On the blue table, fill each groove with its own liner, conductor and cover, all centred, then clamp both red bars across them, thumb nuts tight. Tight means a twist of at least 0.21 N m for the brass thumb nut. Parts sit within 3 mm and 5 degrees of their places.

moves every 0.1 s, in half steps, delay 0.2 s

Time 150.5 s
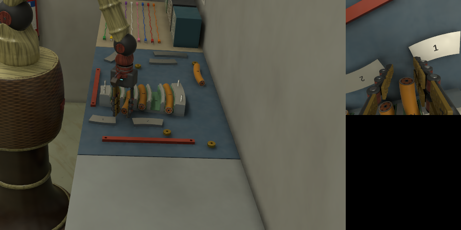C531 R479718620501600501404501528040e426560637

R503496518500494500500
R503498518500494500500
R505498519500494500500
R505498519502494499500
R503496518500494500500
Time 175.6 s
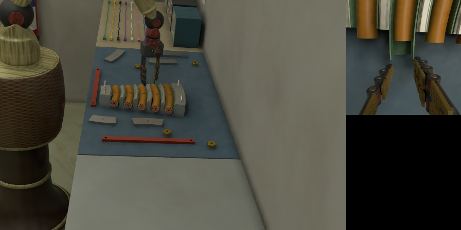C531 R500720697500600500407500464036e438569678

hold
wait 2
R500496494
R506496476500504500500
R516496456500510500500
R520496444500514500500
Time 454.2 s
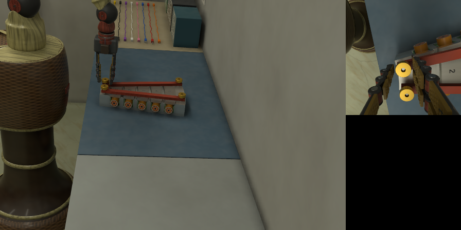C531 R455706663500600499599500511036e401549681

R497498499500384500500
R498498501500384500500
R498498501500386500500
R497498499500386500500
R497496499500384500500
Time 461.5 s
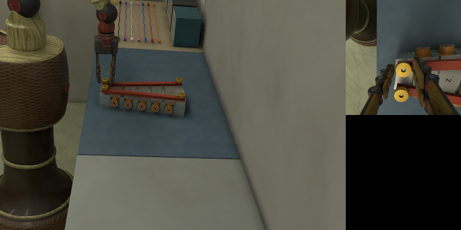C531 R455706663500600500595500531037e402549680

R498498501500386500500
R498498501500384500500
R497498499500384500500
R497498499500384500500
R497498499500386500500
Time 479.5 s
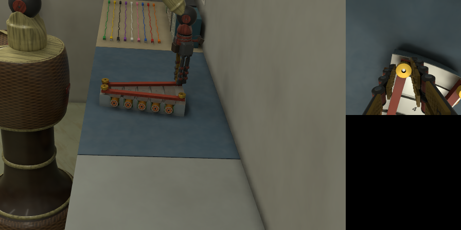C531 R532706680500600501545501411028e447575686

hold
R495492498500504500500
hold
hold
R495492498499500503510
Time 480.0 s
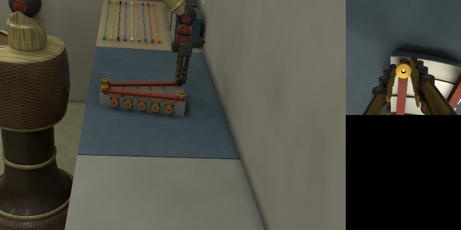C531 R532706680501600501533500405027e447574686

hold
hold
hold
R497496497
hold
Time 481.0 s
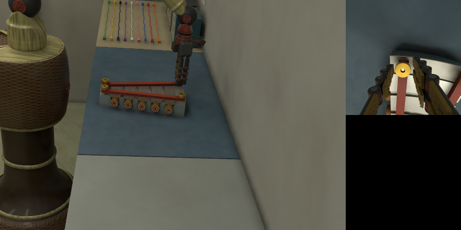C531 R532706679500600500532500405037e447575686

R497496499502500499482
hold
hold
hold
hold
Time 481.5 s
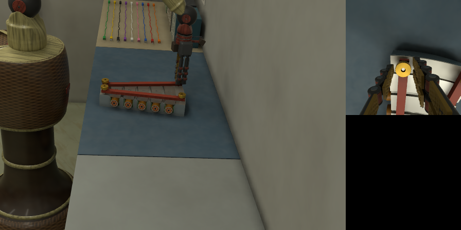C531 R532706679500600501532501405037e447575685

hold
hold
hold
R497498499499502498500
R497498499499508498500
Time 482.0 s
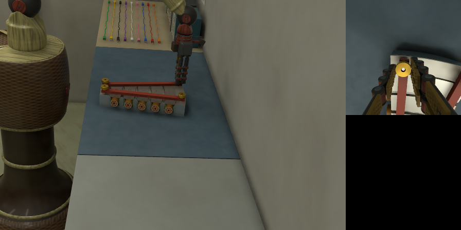C531 R532706679500600501532501405028e447575685

R497498499500516500500
hold
hold
R499496498500500500500
hold
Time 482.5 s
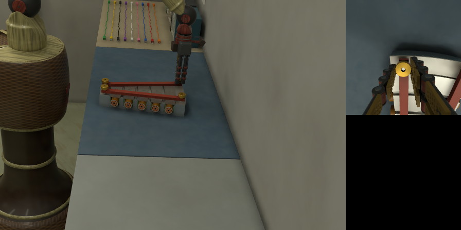C531 R532706679500600501525501403028e447574686

hold
R499496498500500500510
hold
hold
hold
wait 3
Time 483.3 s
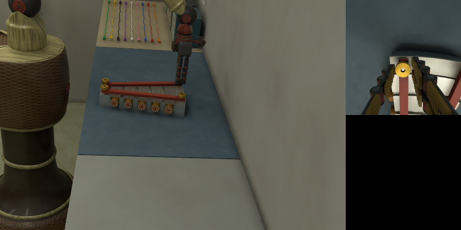C531 R532706679500600500525500403036e447575686

hold
R497498499499456498500
R497498499501418497482
R497496499502432499500
R497496499500472500500
hold
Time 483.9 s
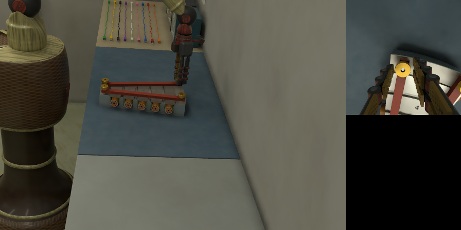C531 R532706679500600500550500414038e447574686

hold
hold
R499496498500502500500
R499496498500512500500
R499496498500520500500
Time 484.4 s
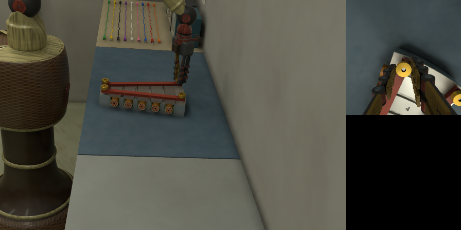C531 R532706680500600500561500420028e447574686

R499496496500518500500
hold
hold
R497496497500500500510
R497496497500500500509
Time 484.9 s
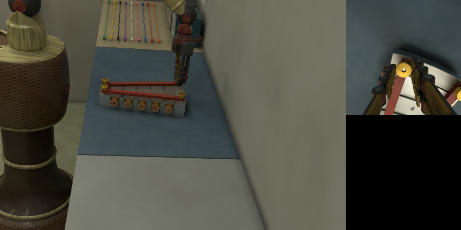C531 R532706680500600500552500415028e447575686

hold
hold
hold
hold
hold
hold
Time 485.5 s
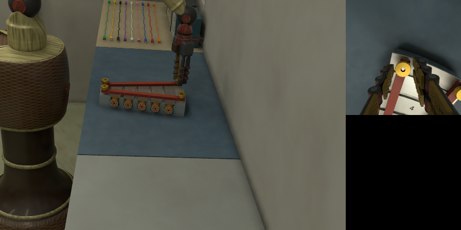C531 R532706679500600500552500415037e447575686

R497498499500454500500
R497498499502408499500
R497496499502384499500
R497496499501382497500
R497496499501380497500
R497496499502382499500
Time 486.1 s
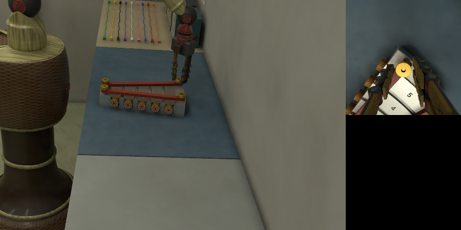C531 R532706679499600500587501451037e447575686

R499496498500382500500
R499498498500382500500
R497498499500380500500
R496496500502382499500
R496496500502382499500
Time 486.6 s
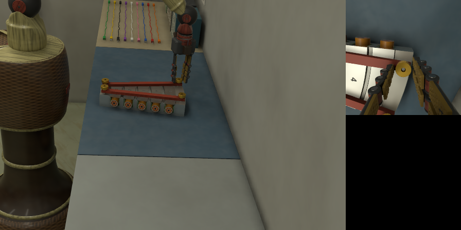C531 R532706679499600500586501550037e447575686

R497496499502382499500
R499498498501382497500
R499498498501382497500
R497498497500380500500
R497496499500380500500
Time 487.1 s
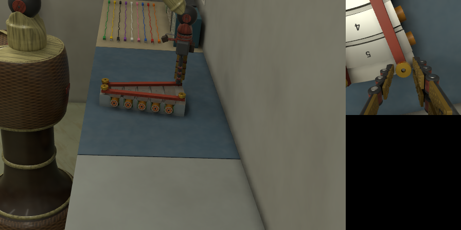C531 R532706680500600500500500600037e447575686

R497496499500382500500
R497496499501382497500
R497496499501382497500
R497496499502382499500
R497496499500382500500
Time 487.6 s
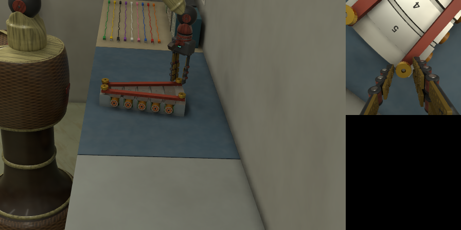C531 R532706679500600500409500541037e447574686

R497498499500382500482
R497498499501382497500
R497498499502388499500
R497496499502426499500
R497496499500470500500
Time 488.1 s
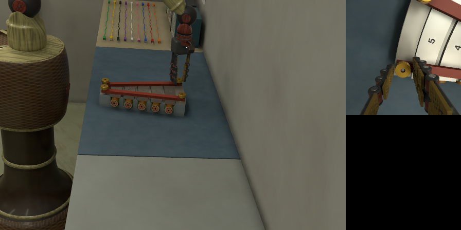C531 R532706679500600500413500451037e447575686

R497496499
hold
hold
hold
hold
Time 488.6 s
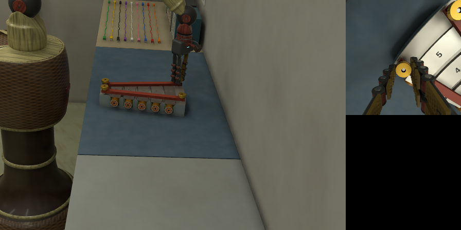C531 R532706680500600500433500426028e447574686

R497496497500544500500
R497496497500588500500
R497496497500614500500
R495496498500616500500
R496498500499616503500
R496498501499614503500
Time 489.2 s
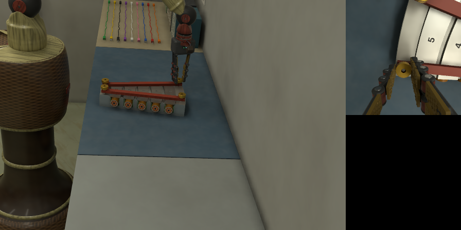C531 R532706679501600500403501475028e447574686

R497498499501616502500
R495498498501616502500
R496498500500616500500
R498498501500614500500
R500496500501614502500
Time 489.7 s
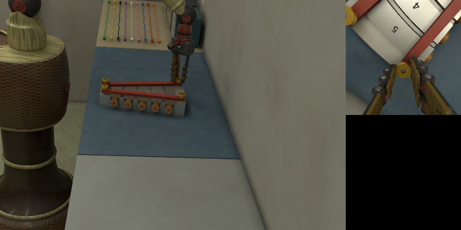C531 R532706679500600500426500567029e447575686

R496496500501614502500
R497496499500614500500
R499496498498614501500
R501496497500616500500
R499496498500616500500
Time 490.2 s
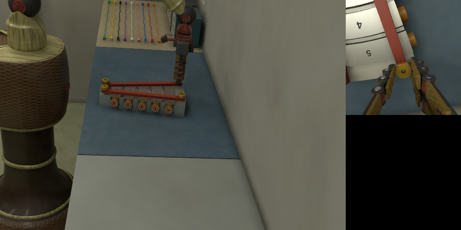C531 R532706680500600500515500599029e447575686

R497496499500614500500
R499496496500614500500
R499496496502616499500
R497496499500614500500
R499496496500614500500
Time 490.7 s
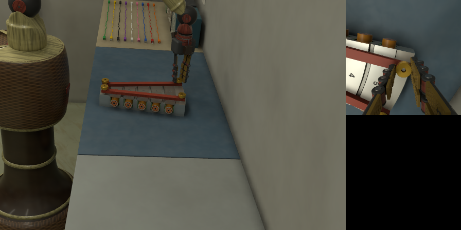C531 R532706680500600500591500541028e447575686

R496496495498614501500
R497496497500616500500
R499496498498608501500
R497496497500578500500
R496496495501544502500
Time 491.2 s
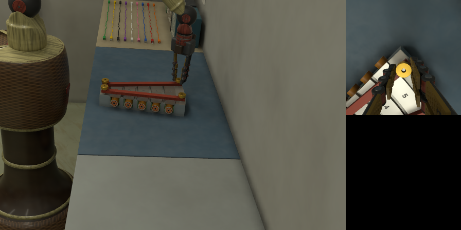C531 R532706680500600500584500446028e447575686

R494498496500524500500
R497498497498518501500
R497496499500512500500
hold
hold
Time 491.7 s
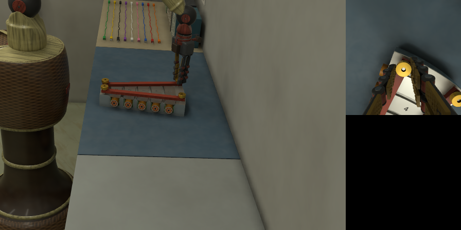C531 R532706679500600500562500422028e447574686

R499496498500500500510
hold
hold
hold
hold
hold
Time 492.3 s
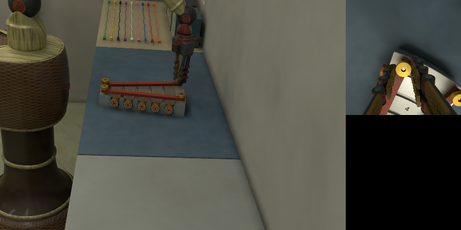C531 R532706679500600500561500421030e447575686

hold
hold
R497498499500500500481
R497498499
hold
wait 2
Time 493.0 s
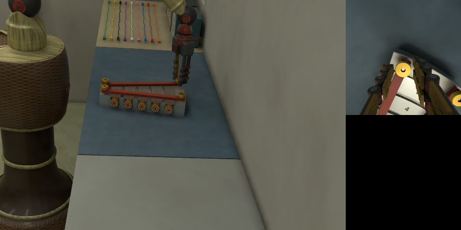C531 R532706679500600500561501421038e447575686

hold
hold
hold
hold
hold
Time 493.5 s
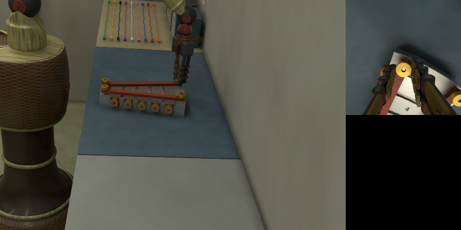C531 R532706680500600500561501421028e447575686

R497496499500504500500
R497496499500514500500
R499496498500516500500
hold
R499496498500504500500
hold
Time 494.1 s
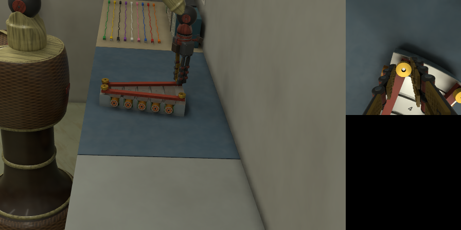C531 R532706680500600500556501417028e447575686

hold
R499496498499502498510
hold
hold
hold
hold
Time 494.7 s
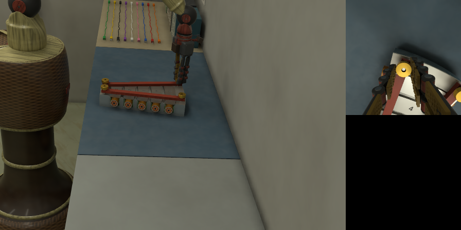C531 R532706680500600500555500416028e447575686

hold
hold
hold
hold
R497470499500500500522
R497442499
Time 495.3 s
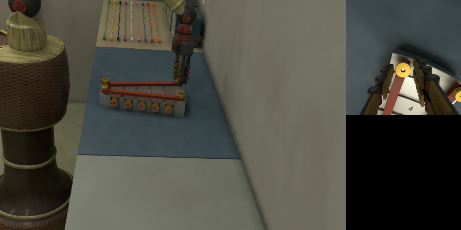C531 R532706680500600500554500416038e447575686

R493410498
R482402498
R469398497
R453408494
R441424492
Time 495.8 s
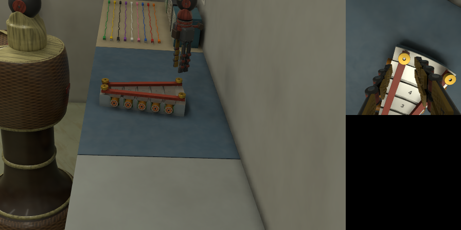C531 R530689679501600500554499416047e440567686

R435444492
R442464494
R457478495
R477488496
hold
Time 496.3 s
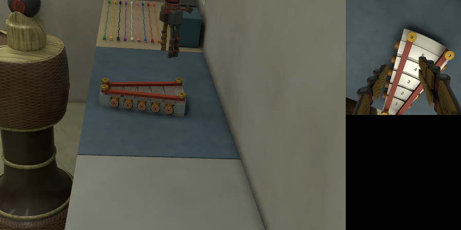C531 R516674678501600500554499416060e425555687

R497498499
hold
R496496500
hold
hold
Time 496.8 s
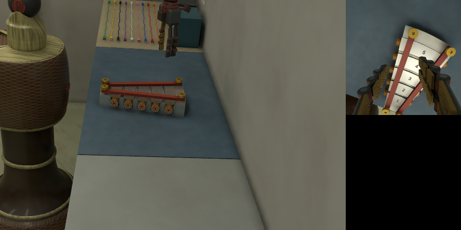C531 R515674678500600500554500416060e423553687

R497496499
R497496499
hold
hold
hold
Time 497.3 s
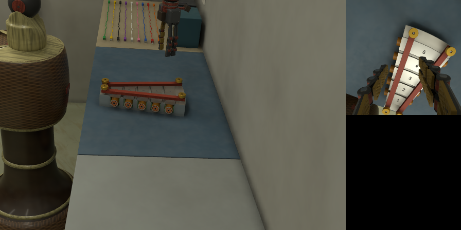C531 R514673678500600500554500416060e423553687

hold
hold
hold
hold
hold
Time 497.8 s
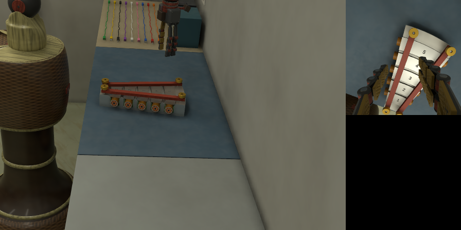C531 R514673678500600500554500416060e423553687

done
